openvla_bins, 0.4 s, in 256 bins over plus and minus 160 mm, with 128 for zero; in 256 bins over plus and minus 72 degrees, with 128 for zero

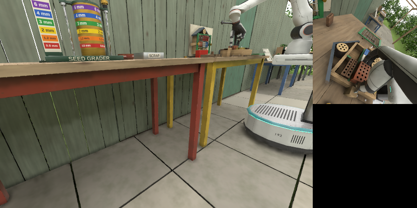R 785 -596 1323, 2 94 34, 78 -23 58, 82, tips 22 15 177, 34 118 178, 9 118 178, -15 61 79, -31 60 72. Base. Camera 807, -2 -94 -33

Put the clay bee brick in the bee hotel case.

128 131 129 128 128 128 126 128 122 129 128 131 128 128 131 129 128 128 128 128 128 128 128 128 128
